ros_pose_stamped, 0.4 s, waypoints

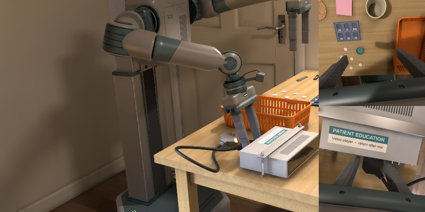R 667 -476 41, 26 -2 -97, -7 -100 0, 62. L 669 -22 259, 0 0 -100, 0 -100 0, 128. Camera 1199 -1677 594, -56 77 -30, 82 56 -10
right_pose: {position: {x: 0.6669, y: -0.4760, z: 0.0410}, orientation: {x: 0.991, y: -0.036, z: 0.132, w: 0.006}}
right_gripper: {position: 0.0620}
left_pose: {position: {x: 0.6688, y: -0.0217, z: 0.2595}, orientation: {x: -1.000, y: 0.000, z: 0.001, w: 0.001}}
left_gripper: {position: 0.1280}

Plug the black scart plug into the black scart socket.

right_pose: {position: {x: 0.6615, y: -0.4768, z: 0.0949}, orientation: {x: 0.993, y: -0.036, z: 0.110, w: 0.004}}
right_gripper: {position: 0.0622}
left_pose: {position: {x: 0.6685, y: -0.0220, z: 0.2592}, orientation: {x: -1.000, y: 0.000, z: 0.001, w: 0.001}}
